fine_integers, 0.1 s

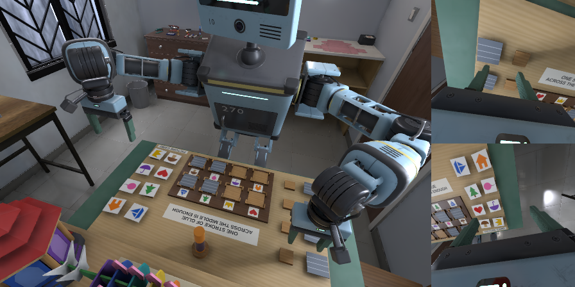R 486 -331 1047, 0 0 -100, 0 -100 0, 110. L 578 252 912, -1 0 -100, 2 -100 0, 58. Base. Camera 880 101 1434, -74 -22 -64, -30 95 2
48567,-33123,104691,-31401,-3,-17,11000,57770,25159,91248,31374,364,-85,5829,0,0,0

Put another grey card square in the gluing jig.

48577,-33129,104720,-31403,-3,-12,11000,59858,28136,91143,31446,461,-16,5829,-20,-10,1
